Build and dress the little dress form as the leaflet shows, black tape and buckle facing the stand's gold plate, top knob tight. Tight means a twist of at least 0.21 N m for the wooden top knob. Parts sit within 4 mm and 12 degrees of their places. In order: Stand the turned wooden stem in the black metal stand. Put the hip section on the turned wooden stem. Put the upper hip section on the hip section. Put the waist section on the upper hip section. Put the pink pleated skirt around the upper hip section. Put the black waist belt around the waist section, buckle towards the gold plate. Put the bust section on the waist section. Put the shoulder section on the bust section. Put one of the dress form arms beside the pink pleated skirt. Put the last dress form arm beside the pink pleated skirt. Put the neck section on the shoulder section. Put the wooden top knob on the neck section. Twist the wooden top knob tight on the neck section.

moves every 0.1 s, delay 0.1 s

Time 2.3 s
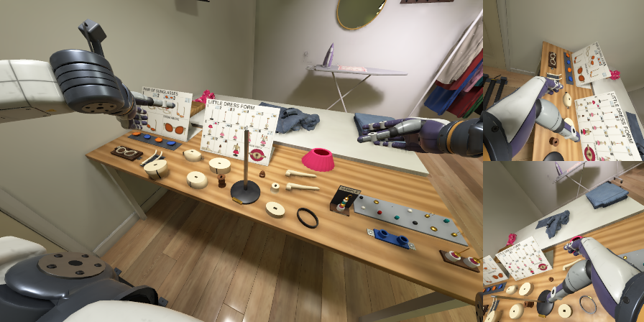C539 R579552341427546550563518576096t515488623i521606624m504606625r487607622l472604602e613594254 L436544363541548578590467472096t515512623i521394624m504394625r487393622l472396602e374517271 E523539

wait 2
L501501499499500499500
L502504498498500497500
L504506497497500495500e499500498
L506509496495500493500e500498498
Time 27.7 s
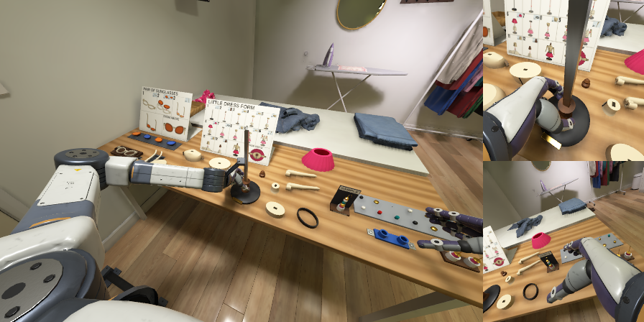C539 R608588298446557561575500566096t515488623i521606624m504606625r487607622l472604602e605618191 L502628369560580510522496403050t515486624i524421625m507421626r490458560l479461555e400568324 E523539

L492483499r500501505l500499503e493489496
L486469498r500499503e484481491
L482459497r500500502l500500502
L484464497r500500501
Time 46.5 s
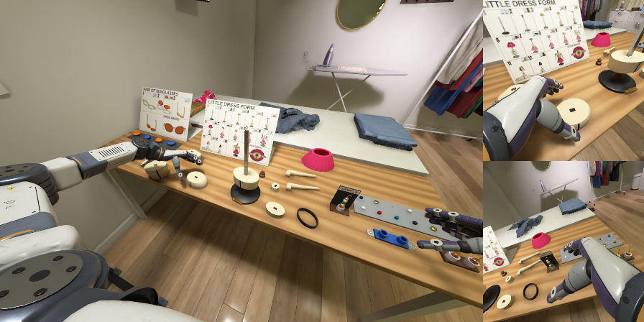C539 R608589298446557561575500566096t515488623i521606624m504606625r487607622l472604602e605618191 L441627386551582473444509418096t515511623i521395624m504395625r488395622l473400604e381566305 E523539

L508520496
L505515497e503502504
L503508498
hold
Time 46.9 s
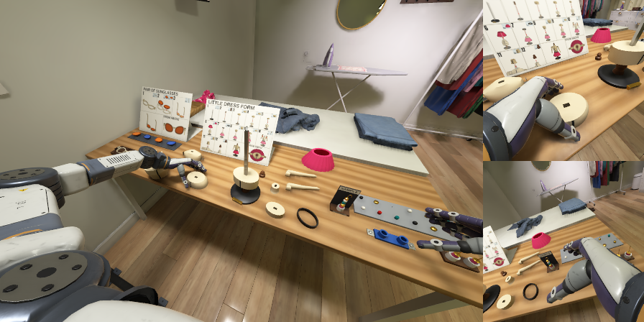C539 R608589298446557561575500566096t515488623i521606624m504606625r487607622l472604602e605618191 L444635384552581473444509417096t515511623i521395624m504395625r488395622l473400604e382568306 E523539

hold
R500500500 Lt500492501i500507501m500505500r500504499l499505503
Li500509501
Lt500493501m500505500r500504500
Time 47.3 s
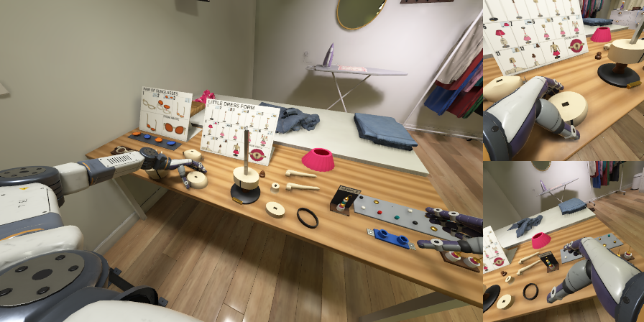C539 R608588298446557561575500566096t515488623i521606624m504606625r487607622l472604602e605618191 L444636384552581474444509417093t516506624i521400625m504398625r488397622l472403606e382568307 E523539

Lt499495500i500506500m500505500r500505500l500503501
Lt499496500i500505500m500505500r500505500
Lt500496500i500505500m500505500r500505500l500506502
Lt500496500i500501500m500505500r500505500l500510502
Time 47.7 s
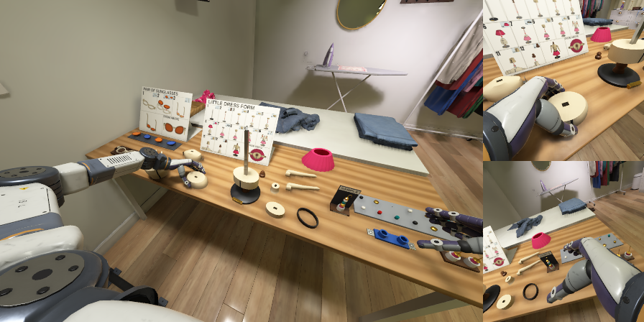C539 R608589298446557561575500566096t515488623i521606624m504606625r487607622l472604602e605618191 L444636384552581474444509417079t515500624i521408625m504404625r488403621l472407608e382568307 E523539

Lt500501500m500505500r500505500
Lt500495501i500504501m500501500r500507500l500499500
Lt501483501i499510501m500503500
Lt501471499i499515500m500505500
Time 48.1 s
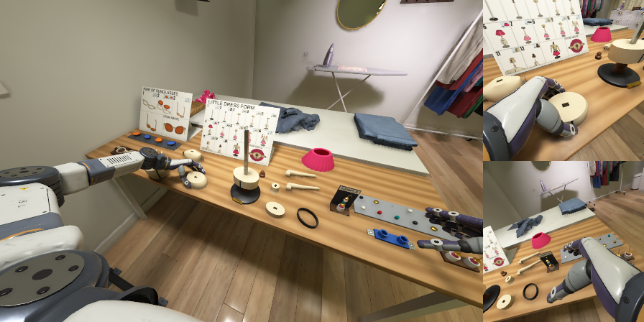C539 R608589298446557561575500566096t515488623i521606624m504606625r487607622l472604602e605618191 L444636384552581474444509417077t515500625i521409626m504407625r488410621l472413609e382568307 E523539

Lt501468498i499516500m500507500r500504500
hold
Lm500508500
Lr501505500
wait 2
L501487500
L502472500
L506455500t499471498
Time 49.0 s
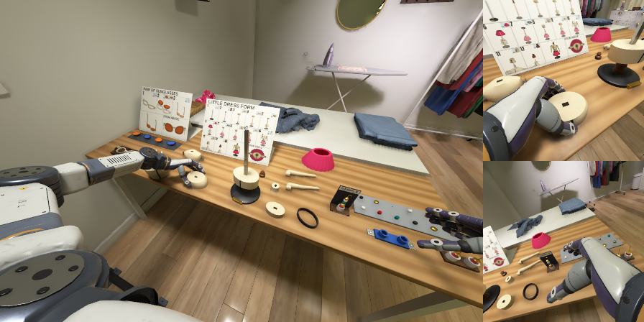C539 R608589298446557561575500566096t515488623i521606624m504606625r487607622l472604602e605618191 L444634384552581474444509417075t516498625i521410626m503407626r487409621l472411609e382567306 E523539

L510448499
L513443498
L515443498
L517444497
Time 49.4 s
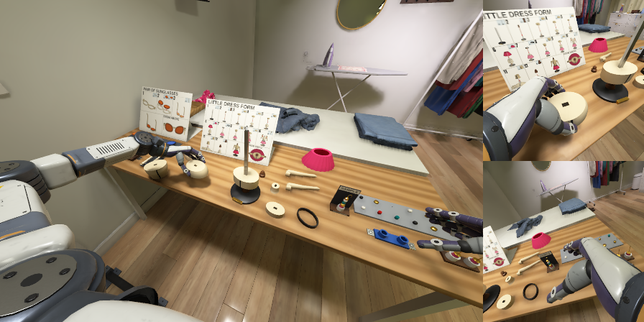C539 R608589298446557561575500566096t515488623i521606624m504606625r487607622l472604602e605618191 L448615384552581474444509417075t515498625i521410626m503407626r487409621l472411609e379561303 E523539

L519444497
L521445497
L523446496
L525446496e505491510
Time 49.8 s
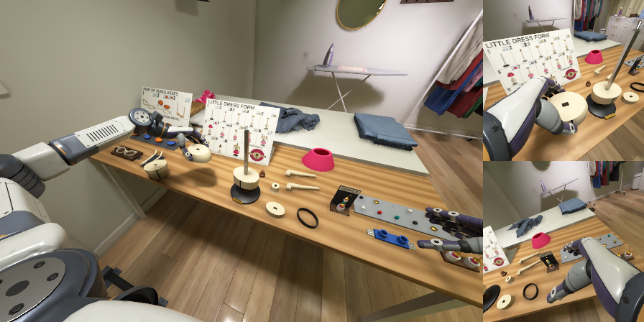C539 R608589298446557561575500566096t515488623i521606624m504606625r487607622l472604602e605618191 L455592382552582474444509417075t515498625i521410626m503407626r487409621l472411609e378558303 E523539

L526448495
L529449494501501499500
L531451493
L533453492
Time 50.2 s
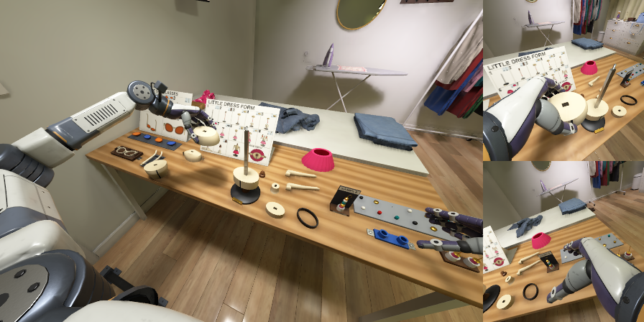C539 R608589298446557561575500566096t515488623i521606624m504606625r487607622l472604602e605618191 L466571380552581474444509418075t515498625i521410626m503407626r487409621l472411609e382555308 E523539

L537455490
L541461488
L545467486e522485520
L548479484
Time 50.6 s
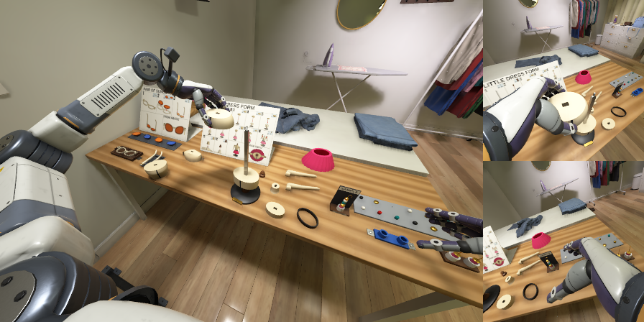C539 R608589298446557561575500566096t515488623i521606624m504606625r487607622l472604602e605618191 L480553376552581474444510418075t515498625i521410626m503407626r487409621l472411609e389552316 E523539

L547491483
L538506486500500499500
L525515490
L511513495
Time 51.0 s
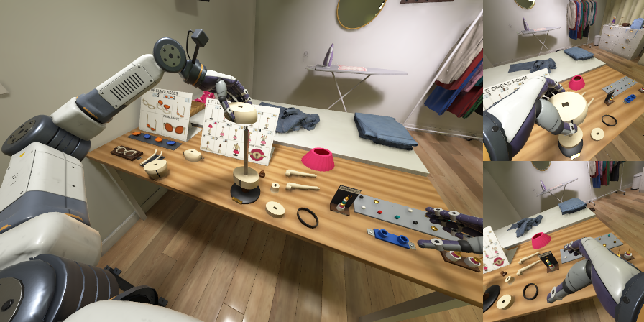C539 R608588298446557561575500566096t515488623i521606624m504606625r487607622l472604602e605618191 L499548370552581474444510418075t515498625i521410626m503407626r487409621l472411609e396547322 E523539

L503505498
hold
hold
hold
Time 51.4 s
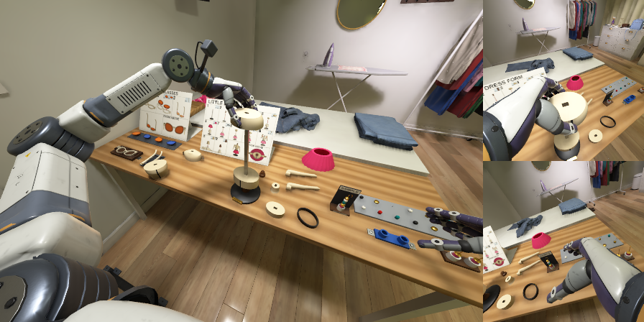C539 R608588298446557561575500566096t515488623i521606624m504606625r487607622l472604602e605618191 L502551369553581474444510418075t515498625i521410626m503407626r487409621l472411609e397548322 E523539

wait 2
L501501500
L502504500
L502508500
L500512500
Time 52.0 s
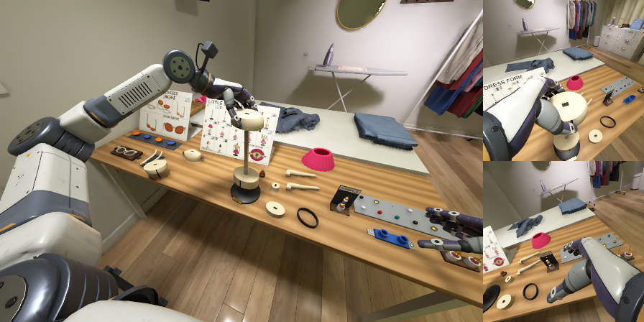C539 R608588298446557561575500566096t515488623i521606624m504606625r487607622l472604602e605618191 L502552369553581474444510418075t515498625i521410626m503407626r487409621l472411609e397549322 E523539

L499514500
L499514500
L500509500
hold
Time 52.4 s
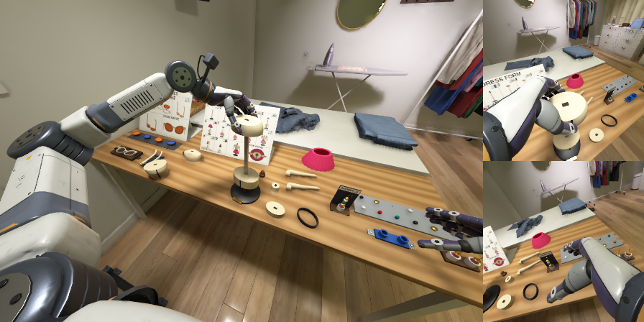C539 R608588298446557561575500566096t515488623i521606624m504606625r487607622l472604602e605618191 L502557369553581474444510418075t515498625i521410626m503407626r487409621l472411609e396551322 E523539

Lt499471498m501508500
L500500500
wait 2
L500520500
L500540501
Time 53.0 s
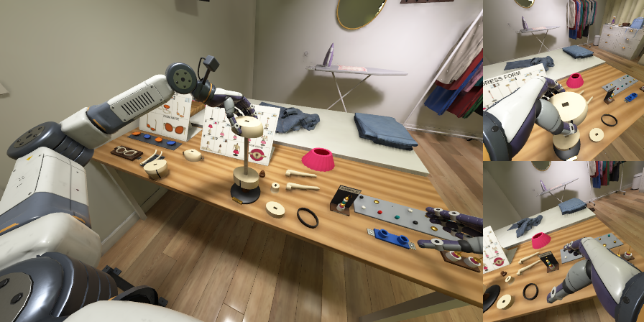C539 R608588298446557561575500566096t515488623i521606624m504606625r487607622l472604602e605618191 L502558369553581474444510418075t515498625i521410626m504407626r487409621l472411609e396551322 E523539

L499553501e491513493
L499551501e492511493
L499550500
L499551500
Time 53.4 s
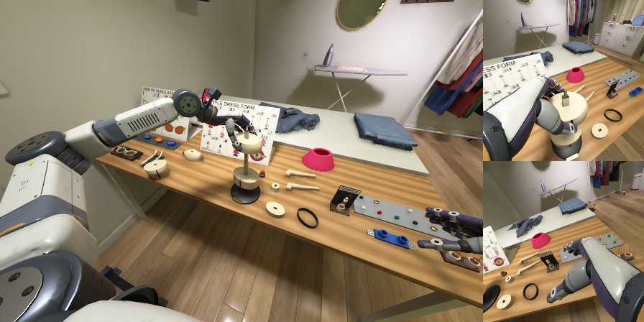C539 R608589298446557561575500566096t515488623i521606624m504606625r487607622l472604602e605618191 L502576369553581474444510418075t515498625i521410626m504407626r488409621l472411609e393556319 E523539

L499549500
L499544500
L499538500500499500500
L500533501
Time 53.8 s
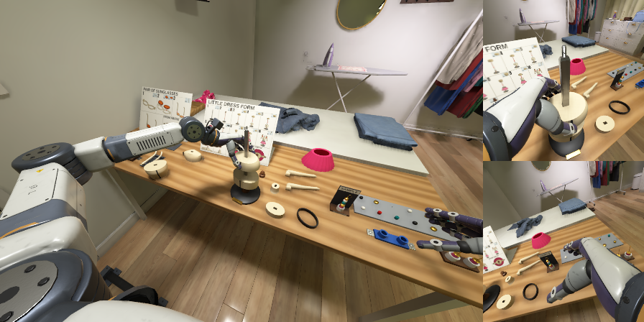C539 R608589298446557561575500566096t515488623i521606624m504606625r487607622l472604602e605618191 L502596369553581474444510418075t515498625i521410626m504407626r488409621l472411609e392562318 E523539

L500526501
L499520500
L499511500
hold
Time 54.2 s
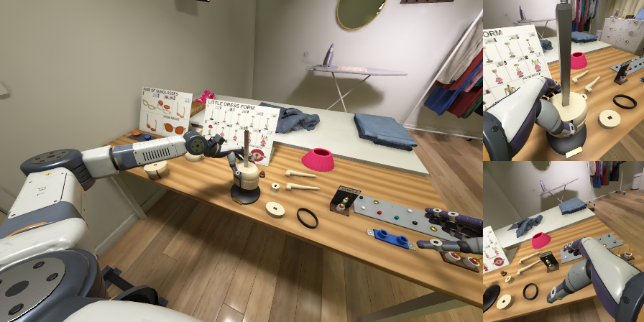C539 R608589298446557561575500566096t515488623i521606624m504606625r487607622l472604602e605618191 L502607369553581474444510417075t515498625i521410626m504407626r488409621l472411609e392565318 E523539

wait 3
Lt499485500i500508500m500504500r500503500
Lt500499500i500500501m500501500r500500501
Lt500502500i500498500m500498500r500498500l500499500
Lt500504500i500496500m500496500r500496500l500497499
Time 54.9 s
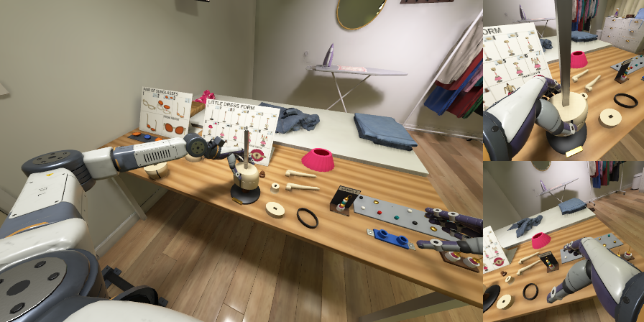C539 R608589298446557561575500566096t515488623i521606624m504606625r487607622l472604602e605618191 L502608369553581474445510417076t515499625i522409626m504406626r487409622l472411609e392566318 E523539

Lt499508500i500493500m500491500r500489499l500488495
Lt500508500i499492500m500493500r500490500l500489495
Li499494499l500492496
Ll500497498
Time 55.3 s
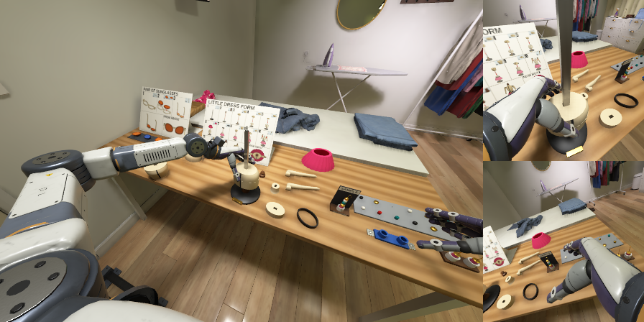C539 R608589298446557561575500566096t515488623i521606624m504606625r487607622l472604602e605618191 L502608369553581474445510417093t515507624i521400626m504398626r487399621l472401605e392566318 E523539

L498493501
L493482503e496491498
L488469506
L484459508
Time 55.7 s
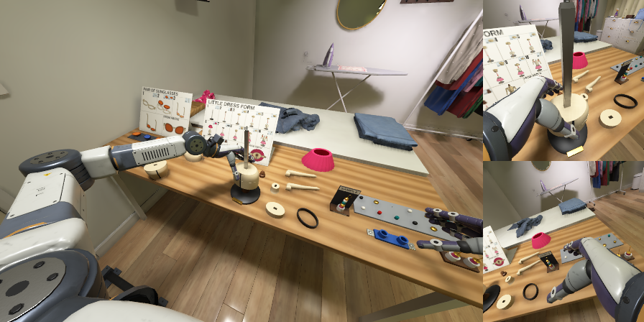C539 R608589298446557561575500566096t515488623i521606624m504606625r487607622l472604602e605618191 L501605369553581474444510417096t515509624i521398625m504398626r487397622l473402605e392564318 E523539

L486463507
L491479504
hold
hold
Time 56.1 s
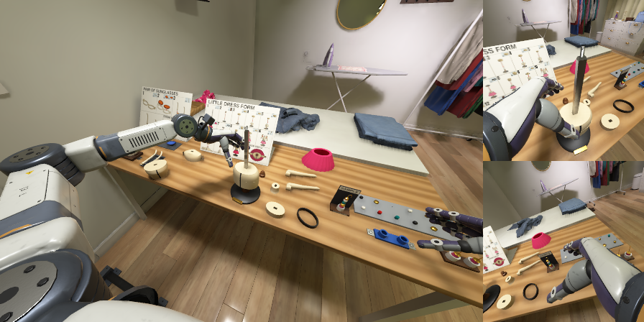C539 R608588298446557561575500566096t515488623i521606624m504606625r487607622l472604602e605618191 L496591372553581475445510417096t515509624i521398625m504398626r487397622l473402605e389560316 E523539

hold
R500499500
R500495500e501493499 L500495500e500493500
R500487500e500485499 L500487500e500485500
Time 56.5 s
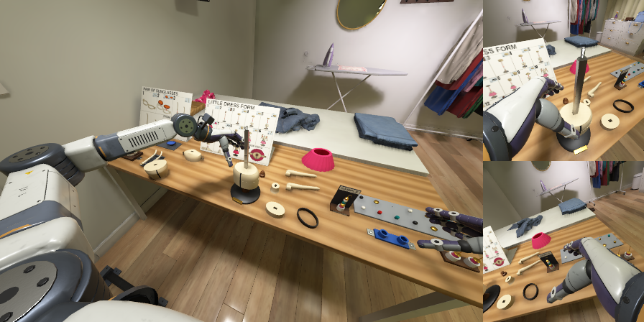C539 R608588298446557561575500566096t515488623i521606624m504606625r487607622l472604602e605618191 L496592372553581474444510417096t515509624i521398625m504398626r487397622l473402605e389560316 E523539

R500479500e500478500 L500478500e500478500
R500475499e501476501 L500475500e500477500
R500476500e501477501 L500476500e500477500
R500482500e498480499 L500482500e500480500
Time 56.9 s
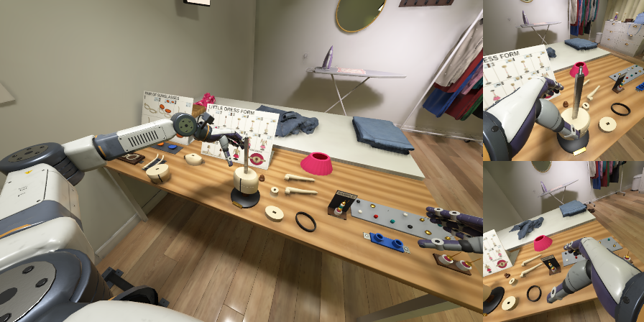C539 R608588298446557561575500566096t515488623i521606624m504606625r487607622l472604602e606619191 L496591372553581475445510417096t515509624i521398625m504398626r487397622l473402605e389561316 E523539

R500491500e498489499 L500491500e500488500
Re499497500
hold
hold
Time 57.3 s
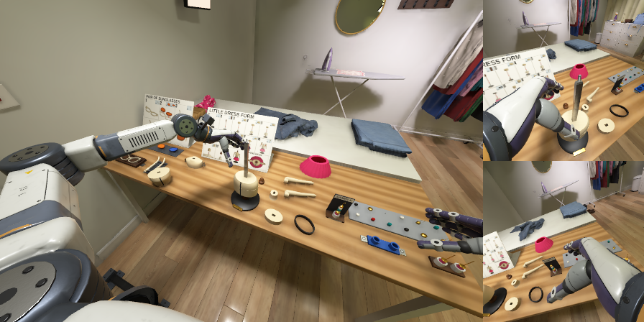C539 R608589298446557561575500566096t515488623i521606624m504606625r487607622l472604602e605618191 L495592372553581474444510417096t515509624i521398625m504398626r487397622l473402605e389560316 E523539

hold
hold
B500501503
B500503513
B500506529
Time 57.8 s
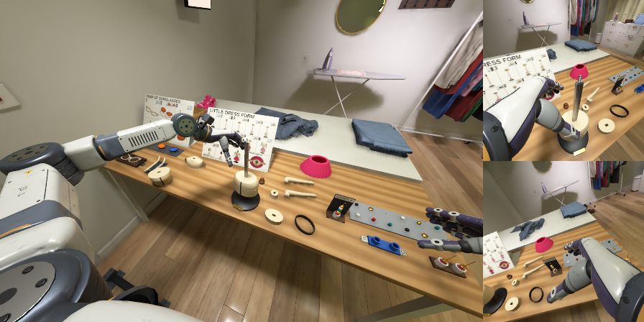C539 R608588298446557561575500566096t515488623i521606624m504606625r487607622l472604602e605618190 L495591372553581474444510417096t515509624i521398625m504398626r487397622l473402605e389560316 E523539

B500509545
R498499501 B500512559
B501514568
B502515572
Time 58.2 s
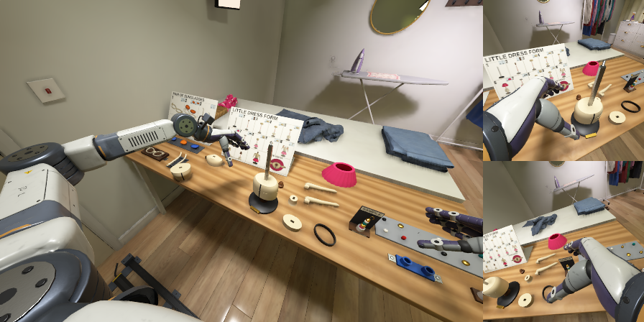C539 R608588298446557561575500566096t515488623i521606624m504606625r487607622l472604602e605618188 L495592372553581475445510417096t515509624i521398625m504398626r487397622l473402605e392560318 E523539

B502515573
B503514570
B504512562
B503510550
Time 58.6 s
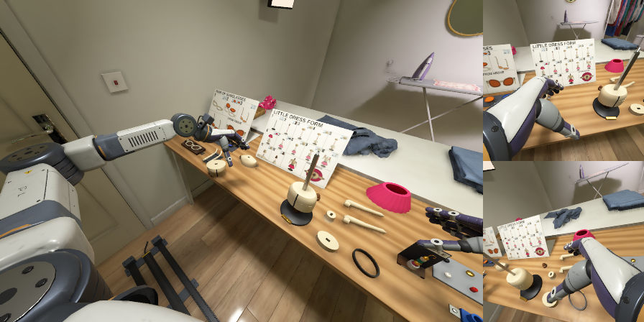C539 R608588298446557561575500566096t515488623i521606624m504606625r487607622l472604602e606618188 L496592372553581475445510417096t515509624i521398625m504398626r487397622l473402605e392560318 E523539

B502507535
B502504519
hold
hold
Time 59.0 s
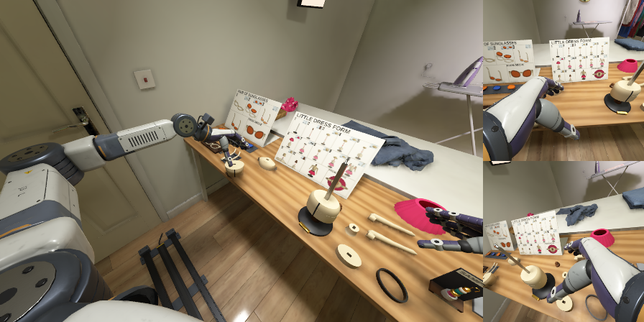C539 R608588298446558561575500566096t515488623i521606624m504606625r487607622l472604602e606618191 L496592372553581475445510417096t515509624i521398625m504398626r487397622l473402605e390560316 E523539

hold
hold
hold
hold
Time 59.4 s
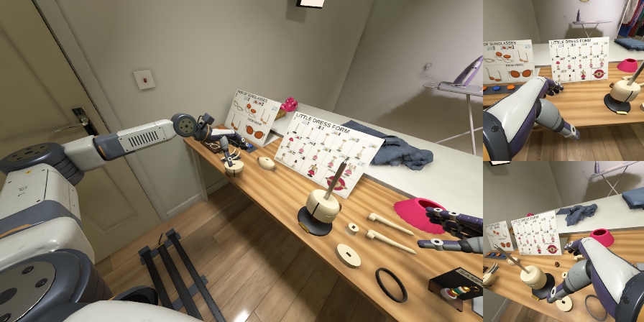C539 R608588298446557561575500566096t515488623i521606624m504606625r487607622l472604602e605618191 L496591372553581474444510417096t515509624i521398625m504398626r487397622l473402605e389560316 E523539

hold
hold
hold
E490502
E465507
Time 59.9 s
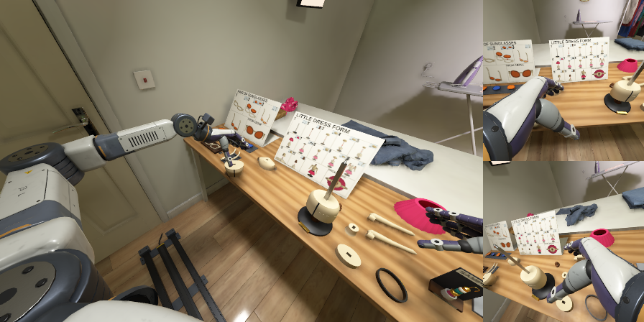C539 R608588298446557561575500566096t515488623i521606624m504606625r487607622l472604602e605618191 L495592372553581475445510417096t515509624i521398625m504398626r487397622l473402605e389560316 E523539

E432514
E405519
E395521
E407519
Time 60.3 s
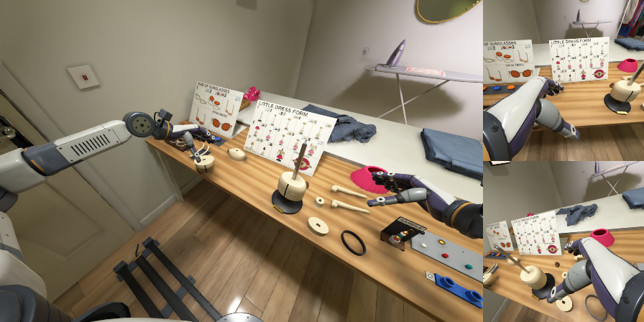C543 R585587325431557545554500584096t515488623i521606624m504606625r487607622l472604602e611617222 L457590366558581490469510406096t515509624i521398625m504398626r487397622l473402605e370559284 E508543

E437513
hold
hold
hold
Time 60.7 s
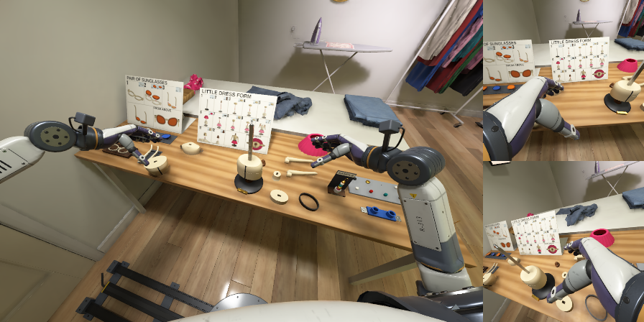C546 R556586346422557525530500595096t515488623i521606624m504606625r487607622l472604602e609616253 L422589351559581505495510401096t515509624i521398625m504398626r487397622l473402605e360557248 E492546

hold
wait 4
R498498499500500502500
R495496498499499505500e502499499
R492494497498498508500e504497498
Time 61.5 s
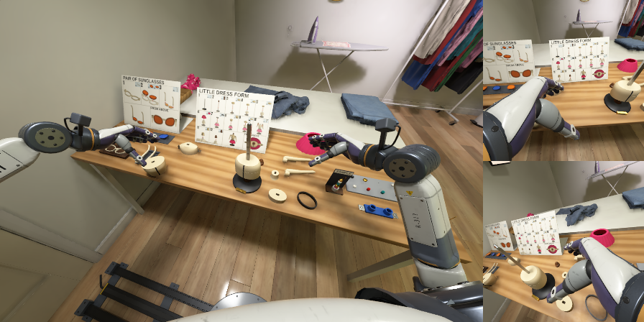C546 R555586346421557524529500596096t515488623i521606624m504606625r487607622l472604602e609616254 L421589351558581506496510401096t515509624i521398625m504398626r487397622l473402605e359557247 E492546

R490492496497497511500e505496498
R489489495497497514500e504497497
R487487494496497517500e505496496
R486484493495497519500e506495496
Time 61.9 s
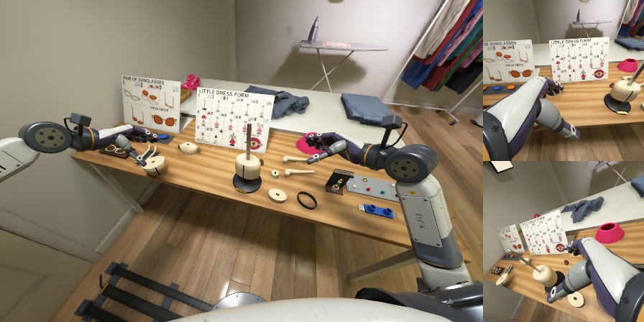C546 R551582344413545519525507596096t515488623i521606624m504606625r487607622l472604602e610614253 L421589351558581506496510401096t515509624i521398625m504398626r487397622l473402605e359557247 E492546

R486481492493496522500e507494496
R487478491491495525500e507493496
R488475490488495528500e508493495
R490472490486495531500e508492495
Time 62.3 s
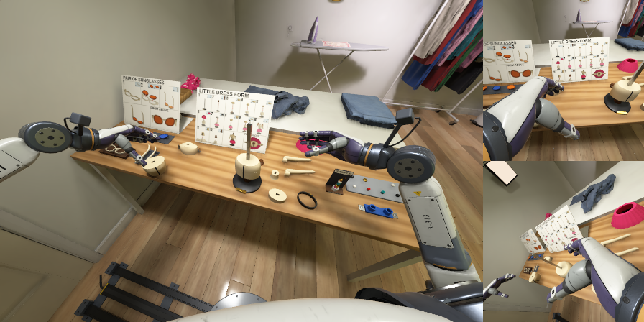C546 R545573341402519511516523596096t515488623i521606624m504606625r487607622l472604602e613612251 L421589351559581506496510401096t515509624i521398625m504398626r487397622l473402605e359557247 E492546

R492469491484495533500e509491495
R496467493482495535500e509490495
R501466495479494537500e510490495
R507467498476494538500e510489495
